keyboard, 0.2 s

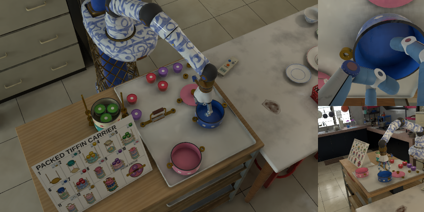R 193 1330 865, 0 100 -1, 100 0 -4, 56, tips 0 29 102, 34 20 147, -34 19 147. Base. Camera 1419, -1 84 55, 100 1 0

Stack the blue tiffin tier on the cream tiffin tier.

> z24 index 12 6 0 middle -12 6 0
